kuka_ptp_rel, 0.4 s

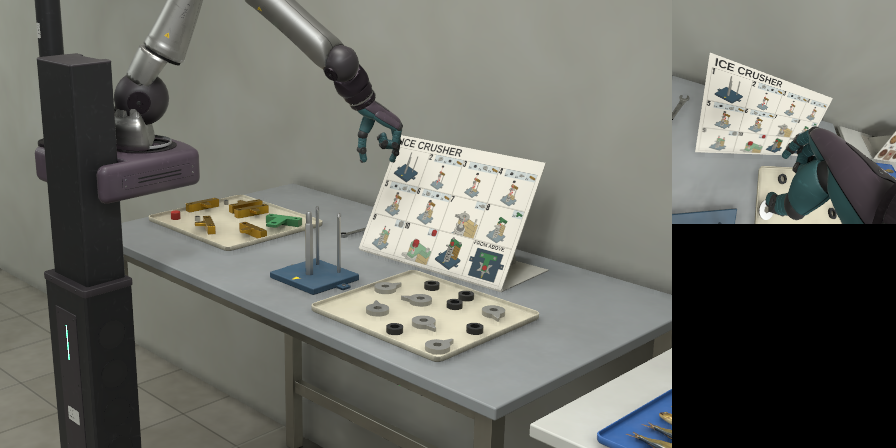R joints 39 28 -11 103 49 27 -60, 449 -333 281, -3 10 -99, 90 -44 -7, 34, tips 15 13 125, 16 80 125, 6 44 74, -10 40 66, -21 39 60. Torso joints 861. Base. Camera -1142 -1862 813, 66 69 -30, 72 -69 0

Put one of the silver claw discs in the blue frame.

PTP_REL {A1 4.91, A2 13.79, A3 -1.69, A4 -11.33, A5 5.77, A6 -2.67, A7 9.79}
GRIP(37.8)
